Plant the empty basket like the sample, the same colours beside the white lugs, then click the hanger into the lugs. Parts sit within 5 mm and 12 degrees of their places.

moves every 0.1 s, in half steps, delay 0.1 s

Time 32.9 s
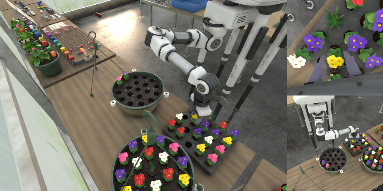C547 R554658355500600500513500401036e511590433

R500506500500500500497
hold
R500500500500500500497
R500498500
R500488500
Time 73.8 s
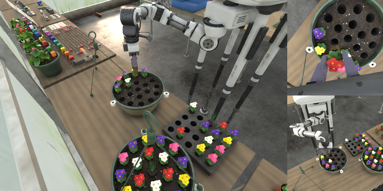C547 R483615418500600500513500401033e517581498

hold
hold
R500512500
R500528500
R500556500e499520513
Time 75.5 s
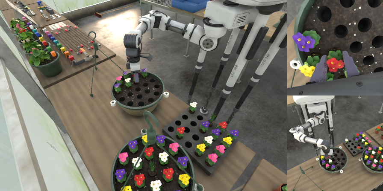C547 R482642418500600500513500401043e515593501

hold
hold
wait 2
R500488500
R501472499
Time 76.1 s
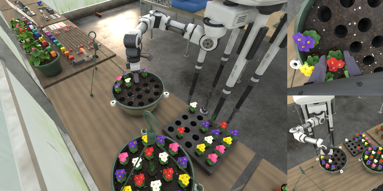C547 R482641418500600500513500401039e515592501

R506448494
R511432483500500500503
R530440454
R551462427
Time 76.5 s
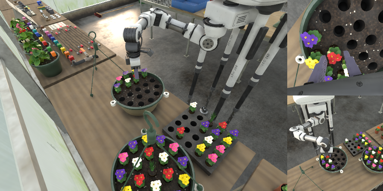C547 R484630416500600500513500401039e515586497

R562482410
R565490407
R565494407
R566496405
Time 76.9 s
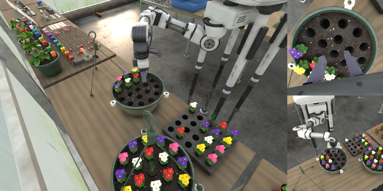C547 R496626398500600500513500401042e511582483

R565498404
R565500407
R565500407
R565500407
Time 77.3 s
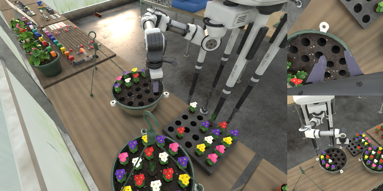C547 R509626378500600500513500401042e509580465

R563500405
R563500405
R565502407
R565502407
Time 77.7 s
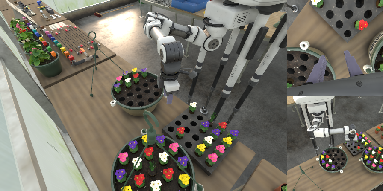C547 R522626358500600500513500401042e511578444

R563504405
R563508405
R565516407
R563524408
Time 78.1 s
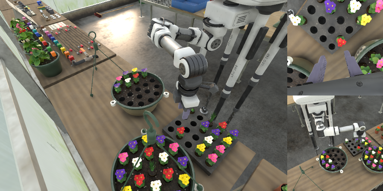C547 R535627339500600500513500401042e518579424

R559538413
R555554420500500500500
R543570438
R529574458
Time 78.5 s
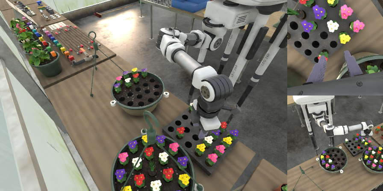C547 R547636322501600500513500401042e526585407

R514562480
R504540493
R501520499
hold
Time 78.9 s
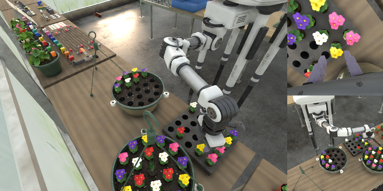C547 R550647318500600500513500401042e527590405

hold
hold
hold
R499512499
R500526497500500500497
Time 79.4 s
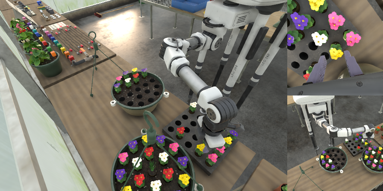C547 R550648318500600500513500401042e527591405

R500542497
R501550499
R500544500500500500497
R501532501
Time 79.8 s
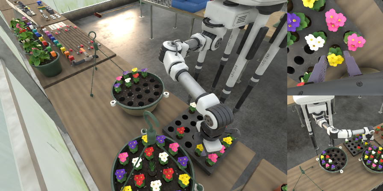C547 R550657317500600500513500401036e526595404

R500516500500500500497
hold
R499502501500500500497
hold
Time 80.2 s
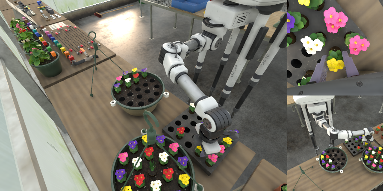C547 R550659317500600500513500401032e526596404

hold
R500488500500500500496
R499472499500500500509
R499442499
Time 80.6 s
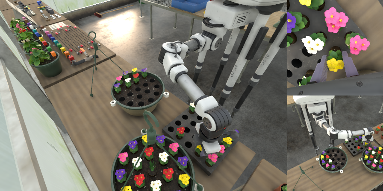C547 R550656317500600500513500401032e526595404

R499418501
R497398503
R490390507501500501500
R476390516
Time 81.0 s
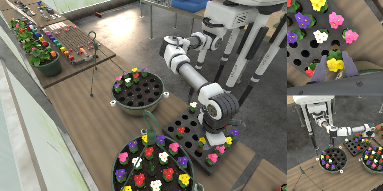C547 R549637318500600500513500401033e528586405

R462398528
R444414541e487454546
R432430554
R422448564
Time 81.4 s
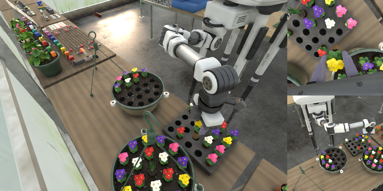C547 R539619326500600500513500401033e526576414

R416464567
R411478570
R411488570
R409494571500500500500
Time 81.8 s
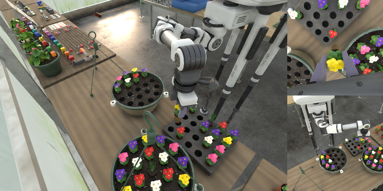C547 R521613340500600500513500401033e518574428

R409498571
R409500571
R409500571
R409500571500500500500
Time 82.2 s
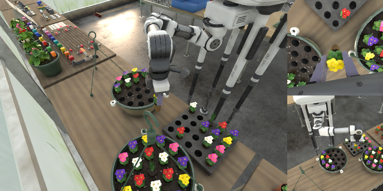C547 R503613355500600500513500401033e513576442

R409500571
R409502571
R411502570
R412502571
